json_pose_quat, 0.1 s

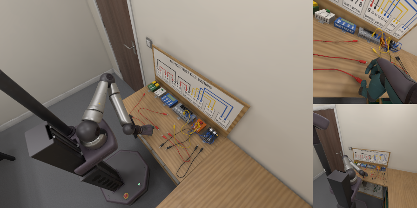R 368 -55 858, 4 13 -99, 94 -33 0, 9, tips 17 30 106, 18 65 108, 6 43 74, -10 40 66, -22 39 59. Base. Camera 174 -523 1862, 33 50 -80, 78 -62 -7
{"arm": {"position": [0.368, -0.055, 0.858], "rotation": [0.038, -0.815, -0.576, -0.054], "gripper": 0.009, "thumb": [0.017, 0.030, 0.106], "index": [0.018, 0.065, 0.108], "middle": [0.006, 0.043, 0.074], "ring": [-0.010, 0.040, 0.066], "little": [-0.022, 0.039, 0.059]}, "base": [0.000, 0.000, 0.000]}

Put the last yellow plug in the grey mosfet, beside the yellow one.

{"arm": {"position": [0.380, -0.063, 0.865], "rotation": [0.047, -0.819, -0.568, -0.069], "gripper": 0.010, "thumb": [0.018, 0.030, 0.106], "index": [0.017, 0.065, 0.107], "middle": [0.006, 0.044, 0.074]}}
